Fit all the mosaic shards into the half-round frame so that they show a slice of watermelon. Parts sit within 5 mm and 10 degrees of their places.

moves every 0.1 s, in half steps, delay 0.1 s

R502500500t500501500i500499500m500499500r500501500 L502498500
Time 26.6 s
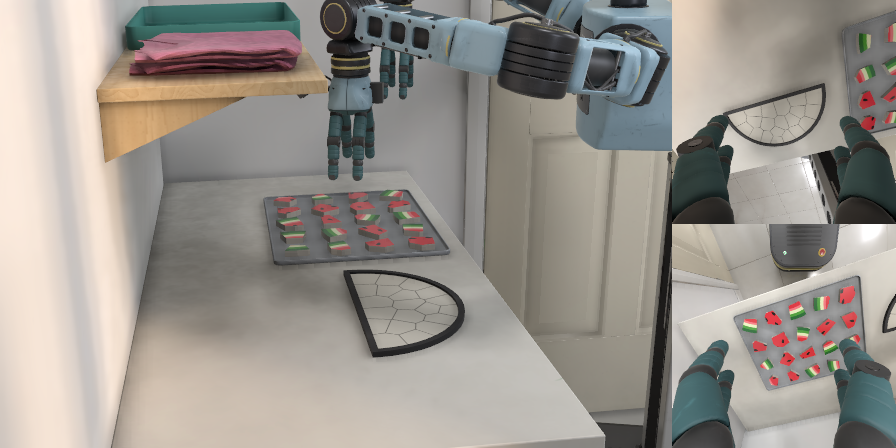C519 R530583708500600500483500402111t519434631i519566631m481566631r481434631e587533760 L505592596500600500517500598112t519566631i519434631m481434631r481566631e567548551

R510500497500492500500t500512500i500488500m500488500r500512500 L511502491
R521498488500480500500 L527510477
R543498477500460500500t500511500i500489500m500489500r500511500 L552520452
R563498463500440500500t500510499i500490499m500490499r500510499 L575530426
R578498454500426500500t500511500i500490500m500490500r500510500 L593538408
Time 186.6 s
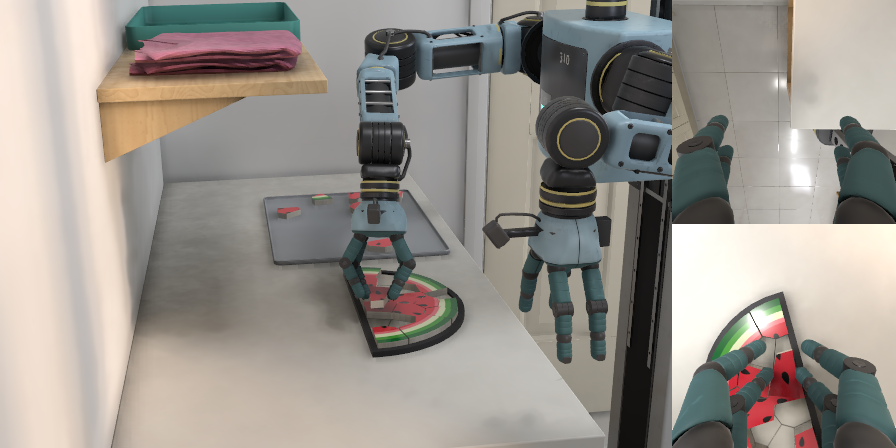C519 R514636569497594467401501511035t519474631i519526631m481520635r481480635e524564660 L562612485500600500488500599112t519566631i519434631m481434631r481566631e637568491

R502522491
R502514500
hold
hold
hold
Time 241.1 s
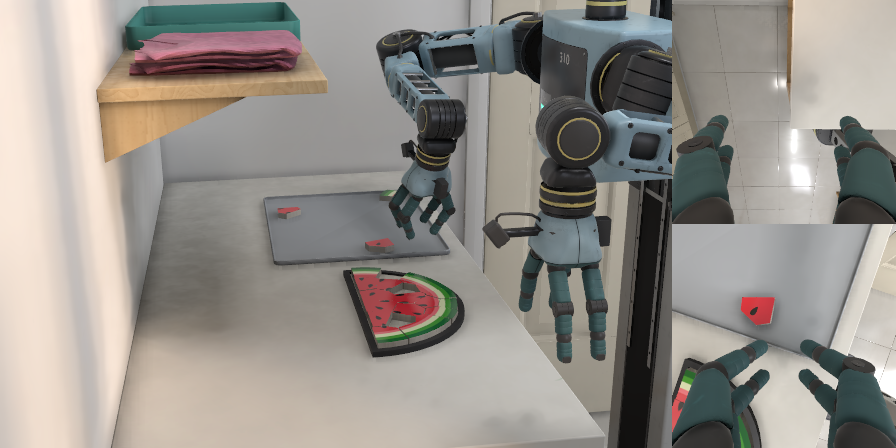C519 R535635651491594532596500528032t519476631i519525631m481524631r481476631e538568711 L562612485500600500488500599112t519566631i519434631m481434631r481566631e637568491

R492500658502622500500
R492500658502622500500
R494500660502622502500
R494500660502622502500
R495500662502620500500
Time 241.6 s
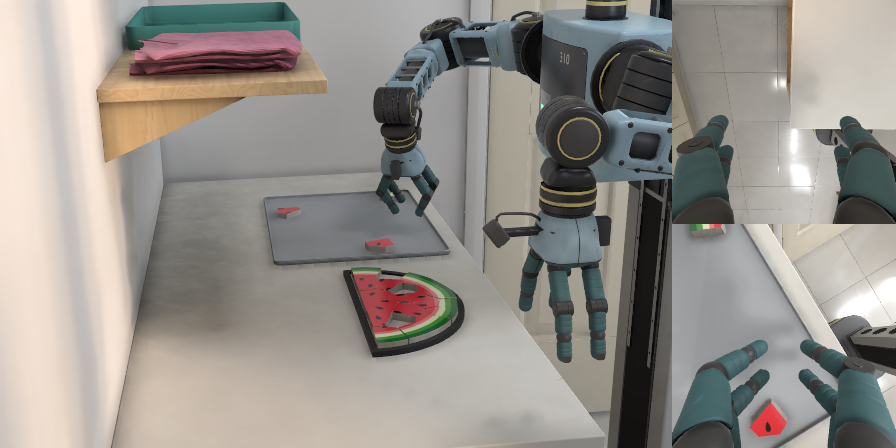C519 R534635680517594529588499452032t519476631i519525631m481524631r481476631e559565729 L562612485500600500488500599112t519566631i519434631m481434631r481566631e637568491

R497500662502620500500
R497500662504620499500
R497500662504620499500
R498500659502618500500
R498502639502604502500e546498505 Le498500500
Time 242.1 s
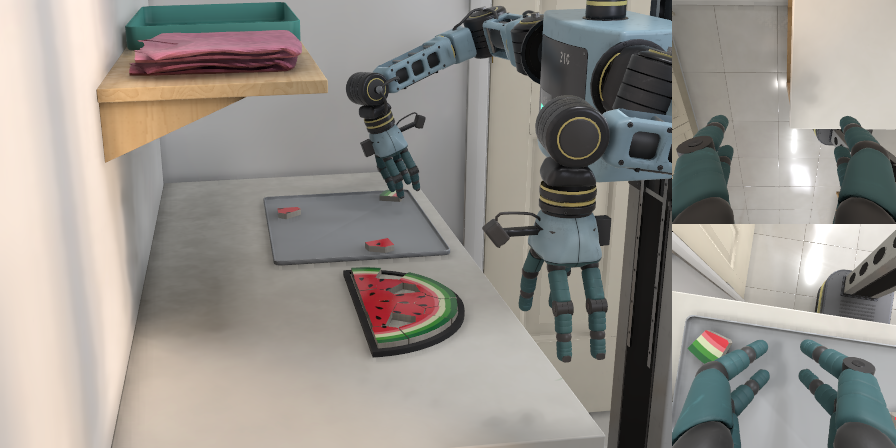C519 R533635712534594506519499402032t519476631i519525631m481524631r481476631e581561737 L562612486500600500488500599112t519566631i519434631m481434631r481566631e637568491

R502504614502584502500
R501510577502558502500
R501512549502536502500
R501514524
R502514510502506500500
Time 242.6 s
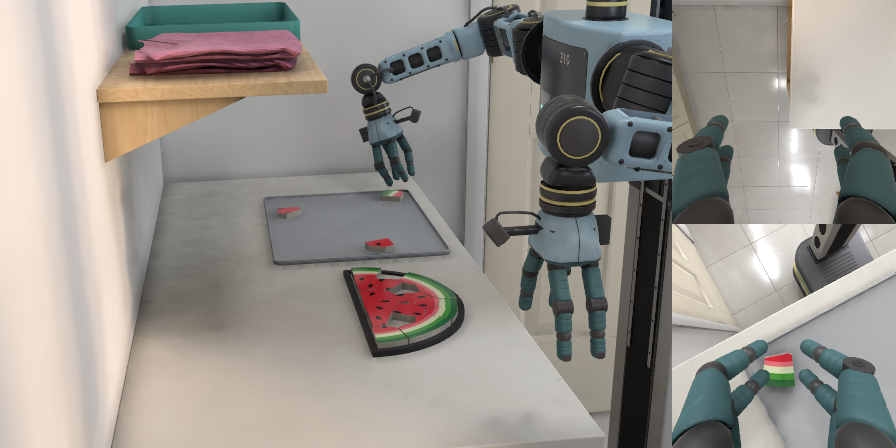C519 R532637734532594486463499407032t519476631i519525631m481524631r481476631e587561738 L562612486500600500488500599112t519566631i519434631m481434631r481566631e637568491

hold
hold
hold
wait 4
R500500498
hold
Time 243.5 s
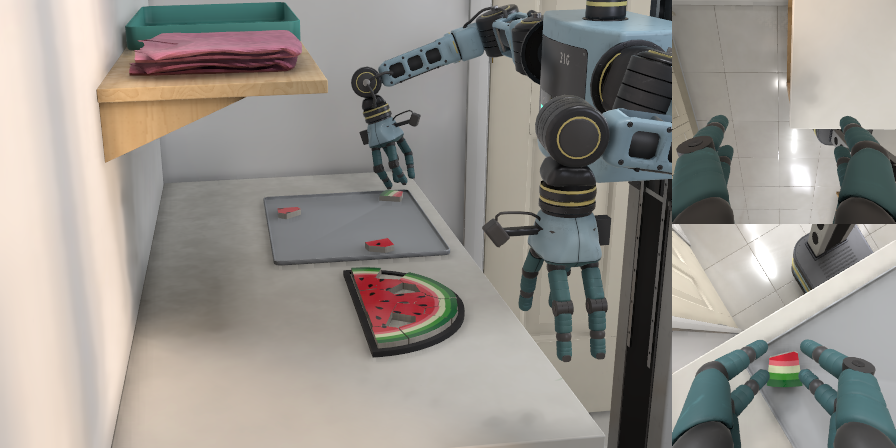C519 R532639735531594486460500408032t519476631i519525631m481524631r481476631e587561738 L562612486500600500488500599112t519566631i519434631m481434631r481566631e637568491

hold
hold
R502508500
R500516500500502500500
R500520500
R500518500
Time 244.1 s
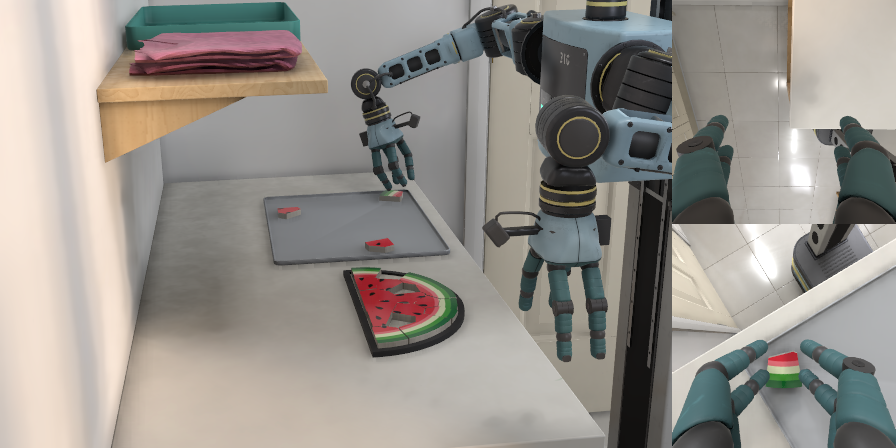C519 R532640735532594486460500408032t519476631i519525631m481524631r481476631e586561738 L562612486500600500488500599112t519566631i519434631m481434631r481566631e637568491

R500512500500500502500
hold
R502502500
hold
hold
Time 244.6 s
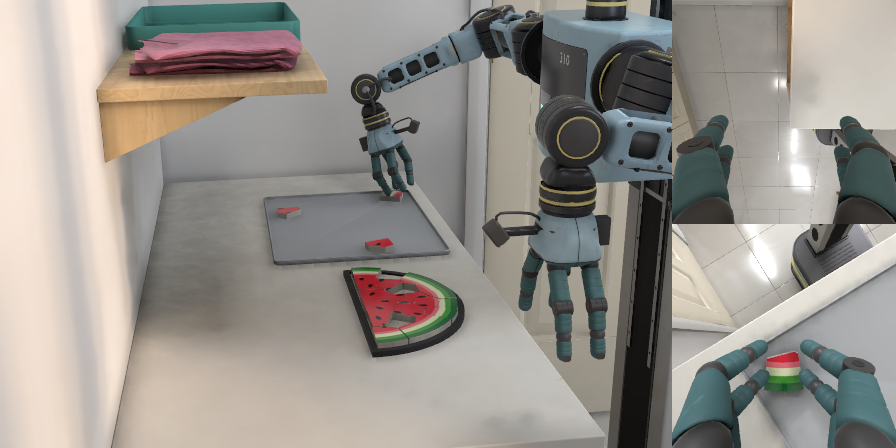C519 R532643735531594486460500409032t519476631i519525631m481524631r481476631e585561738 L562612486500600500488500599112t519566631i519434631m481434631r481566631e637568491

Rm500491501r500509501
Rm500489500r500511500
Rm500489500r500511500
Rm500487499r500512499
Rm500486498r500514498
Rm500486497r500514497
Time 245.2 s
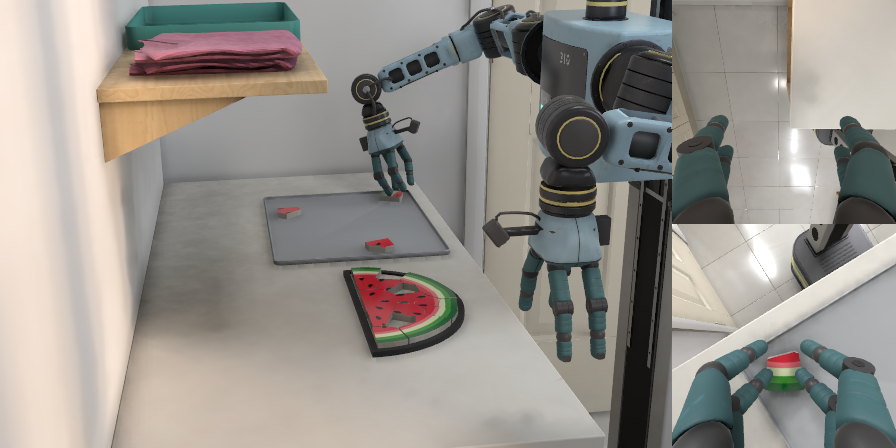C519 R532642735531594486460500409032t519476631i519525631m481520633r481479633e585561738 L562612486500600500488500599112t519566631i519434631m481434631r481566631e637568491

hold
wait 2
R502484500
R502466498500498500500
R495454483500480500500
R488458461500458500500
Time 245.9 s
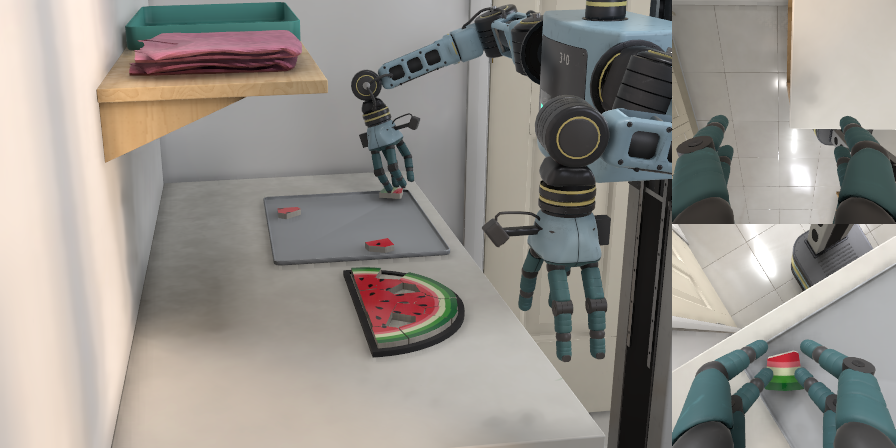C519 R532639735531594487460500408032t519476631i519525631m481520634r481480634e586561738 L562612486500600500488500599112t519566631i519434631m481434631r481566631e637568491

R478468427500424500500
R470482400500396500500
R467490382500378500500
R468496378500370500500
R472498377500368498500
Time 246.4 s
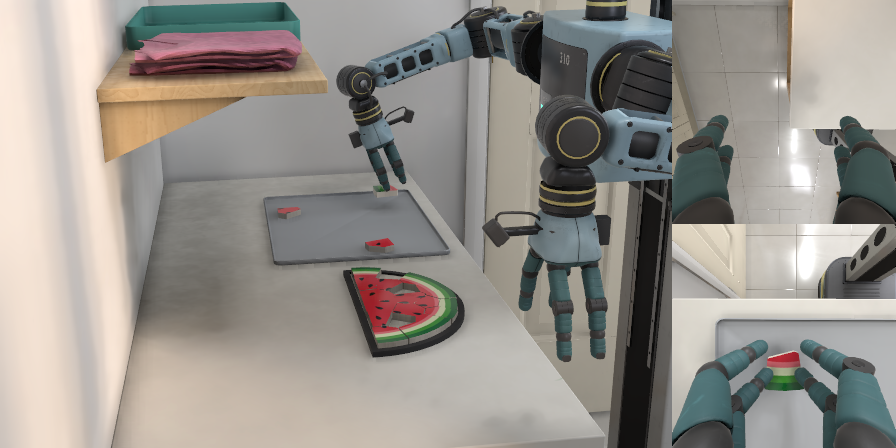C519 R527634718532594508523501403032t519476631i519525631m481520634r481480634e580561737 L562612486500600500488500599112t519566631i519434631m481434631r481566631e637568491

R476498376500366500500e420508477
R480498376498368500500
R482498377498368500500
R487498378498368500500
R489500380500368500500
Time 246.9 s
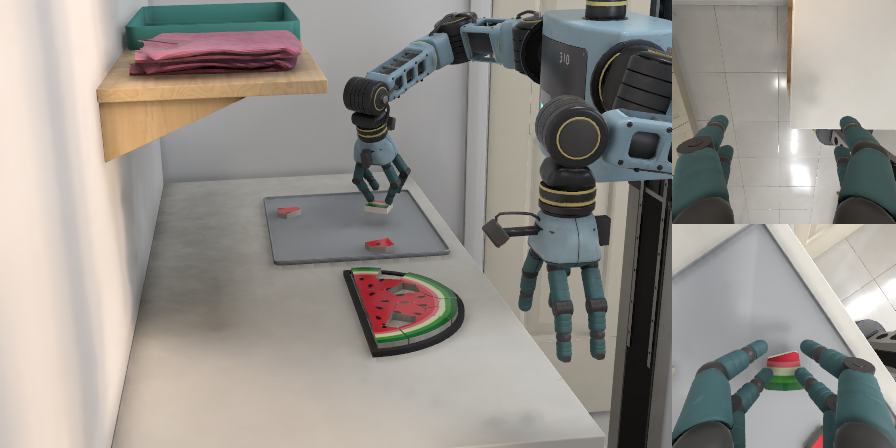C519 R521634690509594533596500473032t519476631i519525631m481520634r481480634e561564731 L562612485500600500488500599112t519566631i519434631m481434631r481566631e637568491

R491500381498368500500
R493500381498368500500e444506462
R496500383498368500500e448500461
R498498384498368500500e454498464
R498500386500368500500e459498465
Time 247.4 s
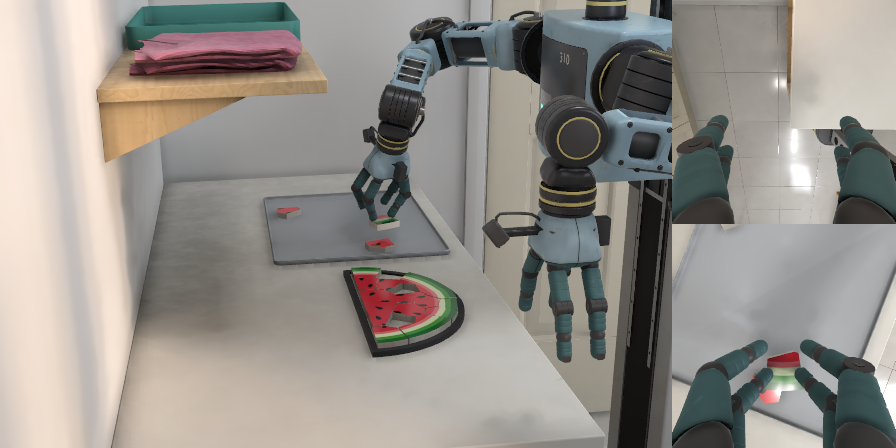C519 R518634667480594528582500557032t519476631i519525631m481520634r481480634e551565724 L562612485500600500488500599112t519566631i519434631m481434631r481566631e637568491

R500498386498366500500e465494466
R500500386498366500500
R502498385498366498500
R502500385498368498500
R504500385498368500500
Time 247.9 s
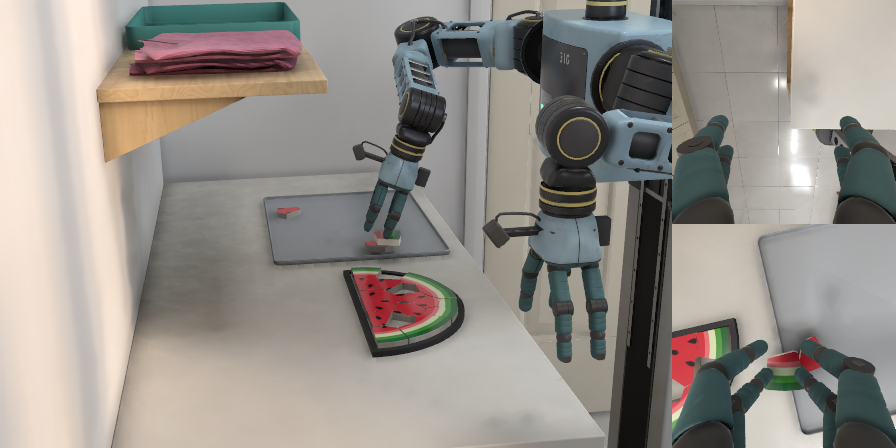C519 R518634642466594500500499600032t519476631i519525631m481520634r481480634e542564717 L562612485500600500488500599112t519566631i519434631m481434631r481566631e637568491

R504500385496368501500
R505498389496370499500e464482452
R505500401496386499500
R505502420496408499500
R503506444496436501500
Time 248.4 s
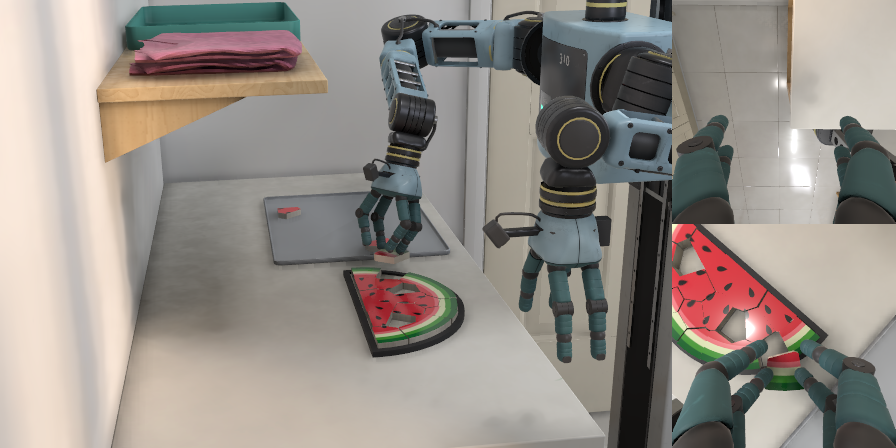C519 R519635618480594474421500561032t519476631i519525631m481520634r481480634e535562707 L562612485500600500488500599112t519566631i519434631m481434631r481566631e637568491

R502510467498460500500
R499514486498480500500
R499514496
R500510500
hold
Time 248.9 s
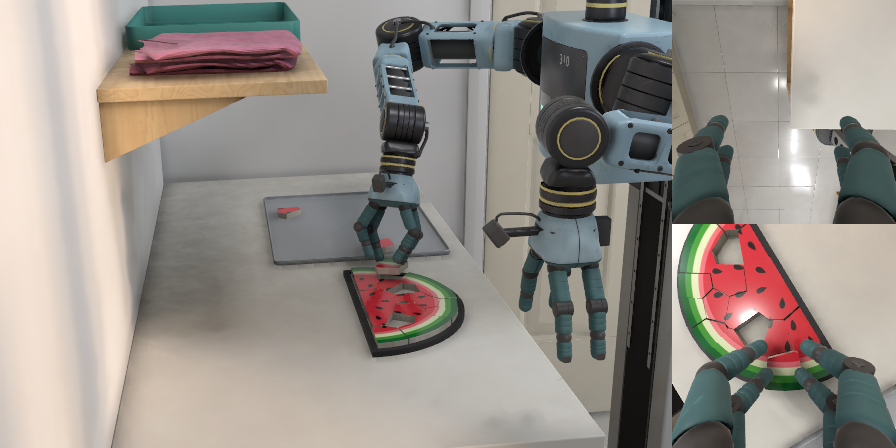C519 R520637612487594469408500540032t519476631i519525631m481520634r481480634e532562702 L562612485500600500488500599112t519566631i519434631m481434631r481566631e637568491

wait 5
R501500504
hold
hold
hold
R502502502
hold
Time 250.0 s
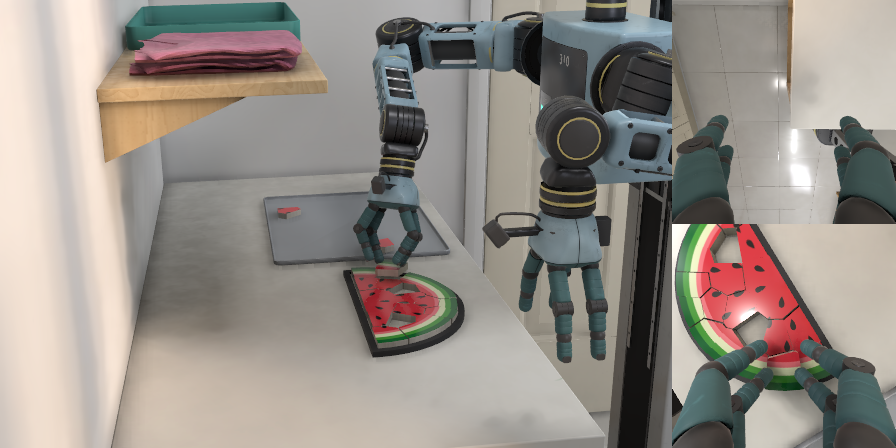C519 R519638612487594469408500540032t519476631i519525631m481520634r481480634e532563702 L562612485500600500488500599112t519566631i519434631m481434631r481566631e637568491

R504502501
R502502502
hold
hold
hold
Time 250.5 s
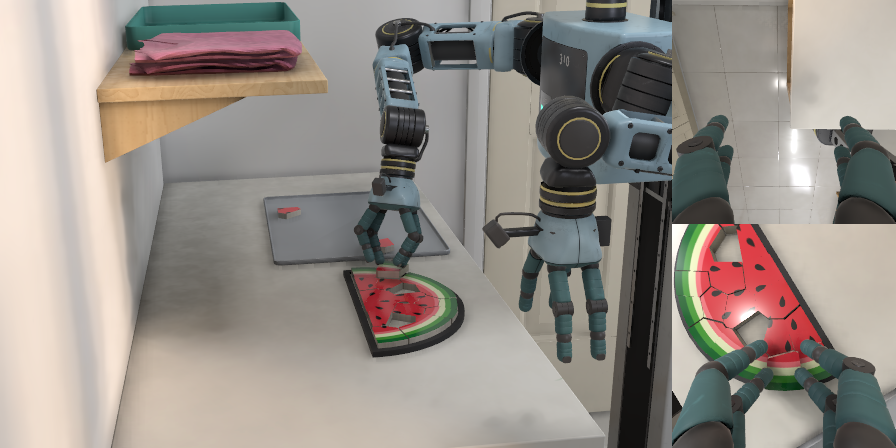C519 R520638612487594469408500540032t519476631i519525631m481520634r481480634e532563702 L562612485500600500488500599112t519566631i519434631m481434631r481566631e637568491

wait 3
R502500502
R502502502
R502504502
hold
R500504502
R500506502
R502506502
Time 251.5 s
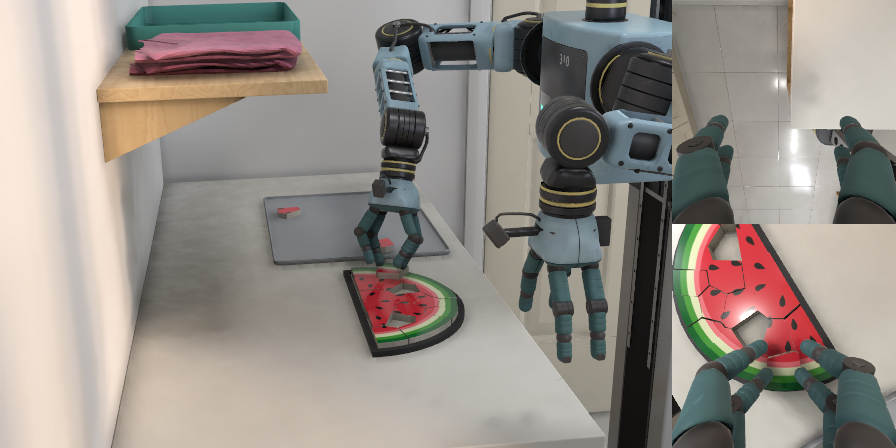C519 R520639612487594469408500540032t519476631i519525631m481520634r481480634e532564702 L562612485500600500488500599112t519566631i519434631m481434631r481566631e637568491

R502506502
R502506502
R501506504
R501504504
hold
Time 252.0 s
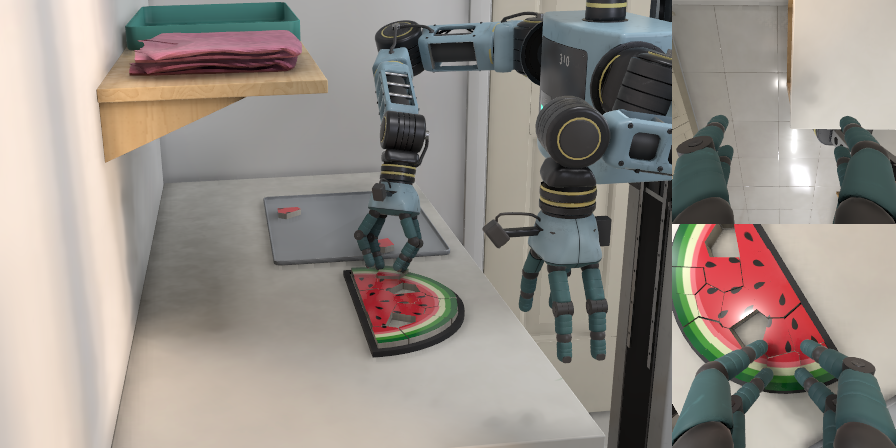C519 R520641612487594469408500540032t519476631i519525631m481520634r481480634e532565702 L562612485500600500488500599112t519566631i519434631m481434631r481566631e637568491

R500500502
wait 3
Rm500493498r500507498
Rm500499500r500499500
Rt500498500i500502500m500502500r500498500
Rt500496500i500504500m500505500r500496500
Rt500499500i500501500m500508499r500492499
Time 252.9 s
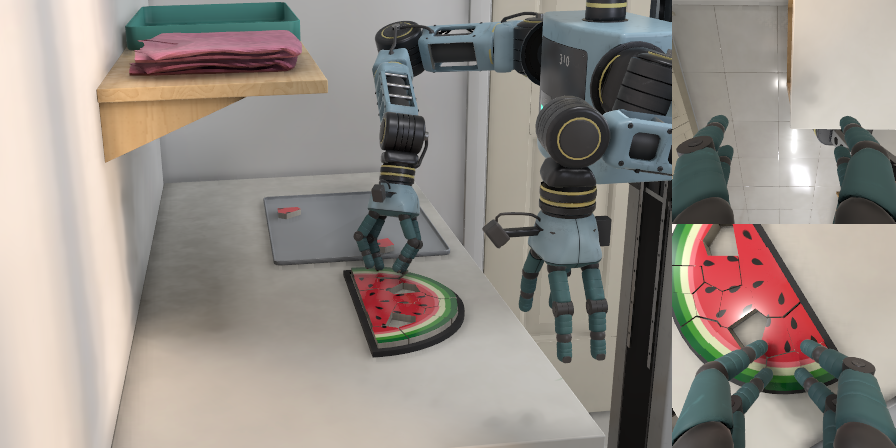C519 R520641612487594469408500540033t519475631i519525631m481520634r481479634e532565702 L562612485500600500488500599112t519566631i519434631m481434631r481566631e637568491

Rt500501500i500498500m500507498r500494498
Rm500503498r500498498
Ri500498500m500500498r500501498
Rt500501500m500498499
R502500502m500498499
R496490513500508500500t500499500i500502500m500500499r500499499
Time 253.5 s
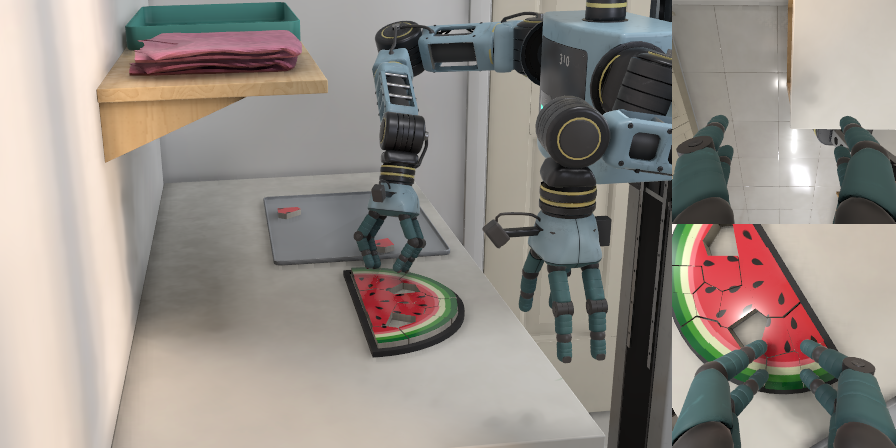C519 R520641612487594469408500540033t519475631i519525631m481526632r481475632e532565702 L562612485500600500488500599112t519566631i519434631m481434631r481566631e637568491

R488472535500522500500
R473462568500546500500
R457466604500570500500
R444480629500590500500
R436490643500600500500e563490573
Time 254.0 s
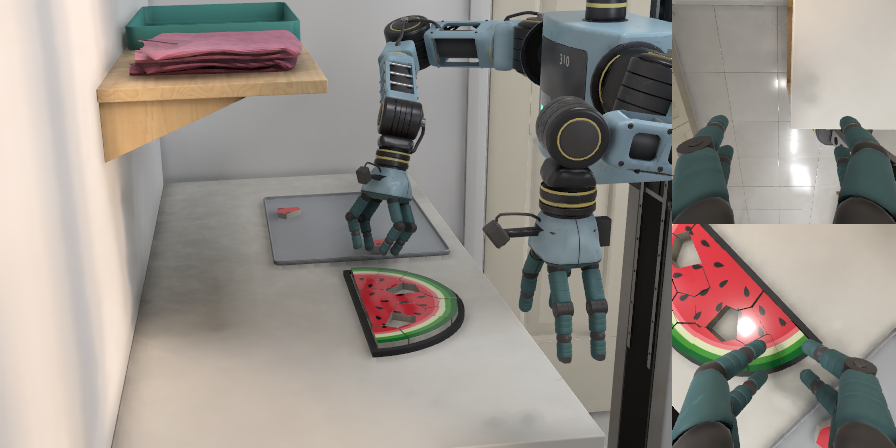C519 R513635627477594475428501569036t519474631i519526631m481526631r481474631e539563713 L562612485500600500488500599112t519566631i519434631m481434631r481566631e637568491

R435498647502604502500
R433500649502604502500
R433500649502604502500
R431500650502604500500
R431500650502604500500
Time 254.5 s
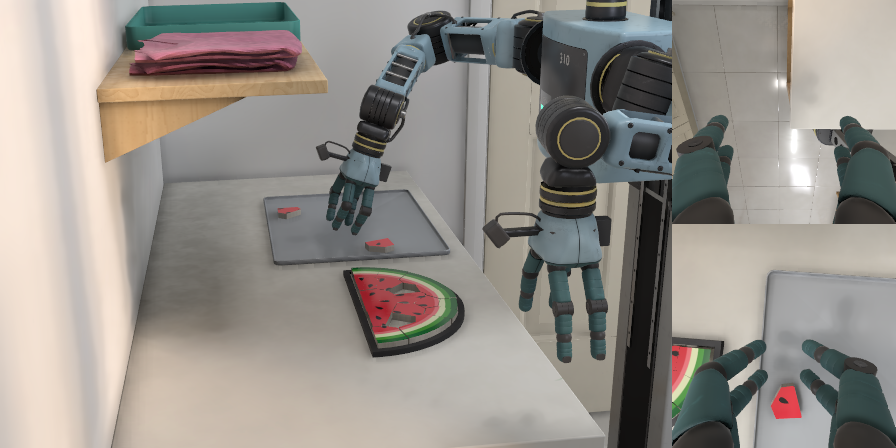C519 R498635658466594497494501600036t519474631i519526631m481526631r481473631e551562725 L562612485500600500488500599112t519566631i519434631m481434631r481566631e637568491

R431500650502604500500
R431500650502604502500e507496505
R429500648502604502500
R429500648502604502500
R427498649502604500500
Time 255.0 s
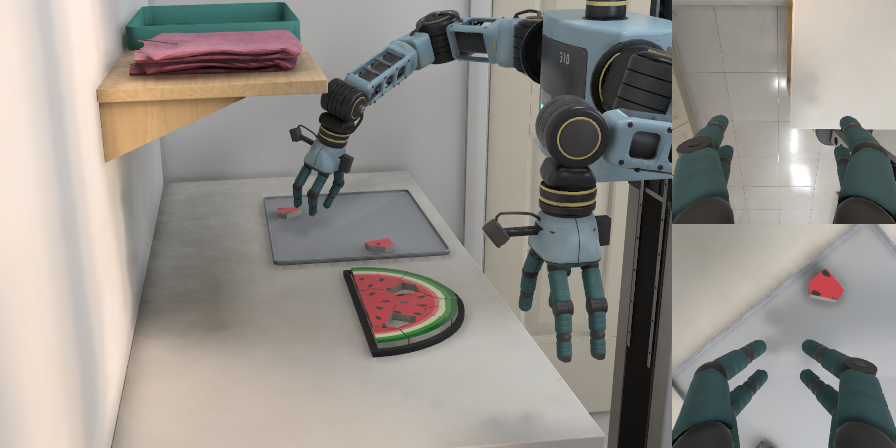C519 R483635689474594521563501577036t519474631i519526631m481526631r481473631e553562726 L562612485500600500488500599112t519566631i519434631m481434631r481566631e637568491

R433500637502596500500
R443502617502582502500
R460508587502562502500
R475510558502542502500
R486514533502524502500
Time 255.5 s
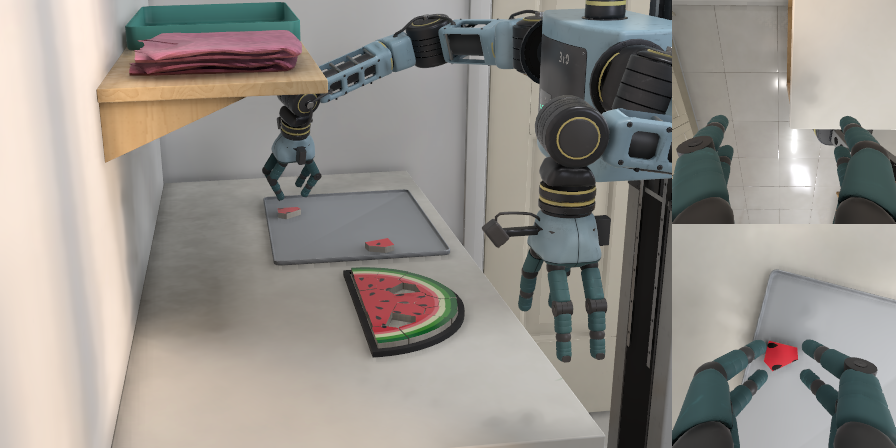C519 R473636712489594531595500532036t519474631i519526631m481526631r481473631e547563721 L562612486500600500488500599112t519566631i519434631m481434631r481566631e637568491

R493514516
R497512505
hold
R502502502500500500500
hold
